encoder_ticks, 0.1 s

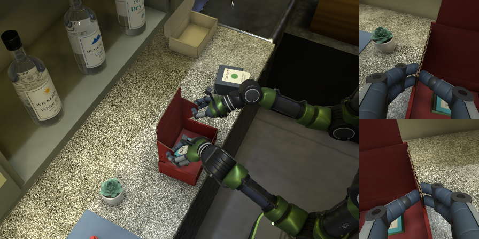R joints -10 -2 111 32 -54 82, 620 -112 169, 78 -10 -62, -13 -99 0, 0, tips 0 -6 142, 12 8 144, -12 11 145. L joints -11 -2 110 31 -54 84, 620 102 169, 78 10 -62, 13 -99 0, 0, tips 0 6 142, 12 -7 143, -12 -10 145. Torso joints 748. Base. Camera 336 685 1287, 23 -53 -82, -92 -40 0
1935,2023,3307,2413,1430,2982,0,0,-6,142,12,8,144,-12,11,145,1918,2027,3304,2398,1436,2998,0,0,6,142,12,-7,143,-12,-10,145,748,0,0,2048

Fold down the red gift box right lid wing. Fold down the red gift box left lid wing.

1887,1969,3295,2380,1602,2975,0,0,6,136,12,-2,141,-12,-1,140,1868,1974,3290,2353,1611,3005,0,0,-4,137,12,2,140,-12,3,140,747,0,0,2048
